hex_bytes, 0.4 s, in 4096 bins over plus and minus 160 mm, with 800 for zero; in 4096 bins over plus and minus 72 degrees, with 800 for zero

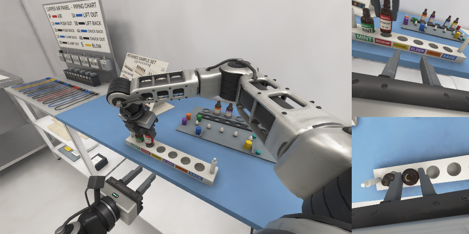R -101 337 409, 18 91 36, 89 0 -45, 32. L -92 378 264, 49 17 86, 87 0 -49, 41. Base. Camera 423, 0 55 84, 100 0 0

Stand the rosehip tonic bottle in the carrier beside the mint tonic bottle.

7F37F9817800800800C34800800800800800800A0B800800800
